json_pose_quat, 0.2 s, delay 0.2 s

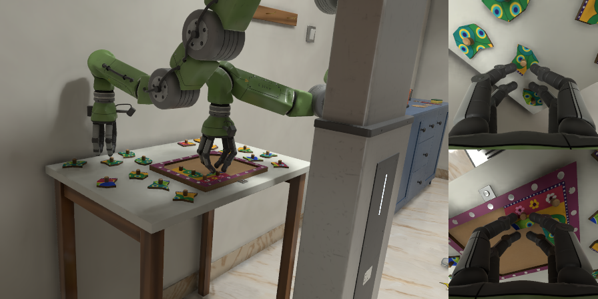R 284 28 37, 1 0 -100, 35 94 0, 18, tips 18 -17 147, 18 18 147, -18 12 146, -18 -12 146. L 588 200 43, 0 0 -100, -74 67 0, 21, tips 18 18 146, 18 -19 147, -18 -18 147, -18 18 147. Base. Camera -398 803 363, 62 -74 -26, -75 -66 7
{"right": {"position": [0.284, 0.028, 0.037], "rotation": [0.002, 0.179, 0.984, 0.002], "gripper": 0.018, "thumb": [0.018, -0.017, 0.147], "index": [0.018, 0.018, 0.147], "middle": [-0.018, 0.012, 0.146], "ring": [-0.018, -0.012, 0.146]}, "left": {"position": [0.588, 0.200, 0.043], "rotation": [0.002, 0.405, -0.914, -0.001], "gripper": 0.021, "thumb": [0.018, 0.018, 0.146], "index": [0.018, -0.019, 0.147], "middle": [-0.018, -0.018, 0.147], "ring": [-0.018, 0.018, 0.147]}, "base": [0.000, 0.000, 0.000]}

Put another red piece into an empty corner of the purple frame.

{"right": {"position": [0.314, 0.010, 0.064], "rotation": [0.002, 0.220, 0.975, 0.002], "gripper": 0.020, "thumb": [0.018, -0.018, 0.146], "index": [0.018, 0.018, 0.146], "middle": [-0.018, 0.017, 0.147], "ring": [-0.018, -0.017, 0.147]}, "left": {"gripper": 0.022, "thumb": [0.018, 0.018, 0.147], "middle": [-0.018, -0.017, 0.146], "ring": [-0.018, 0.017, 0.146]}}
